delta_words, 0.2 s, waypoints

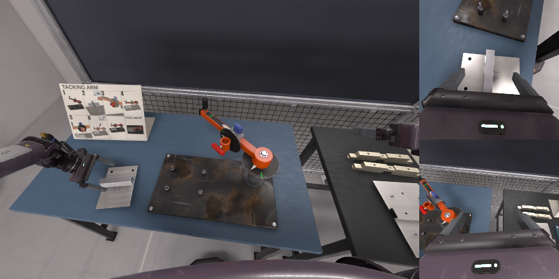R 430 313 292, 6 66 74, 99 -11 2, 110. L -434 671 351, 60 80 5, 9 0 -100, 110. Base. Head -5 50. Camera 767, 0 77 64, 100 0 0

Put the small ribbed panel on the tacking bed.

R right 0 L right 3 down 9 close 40 B500500500
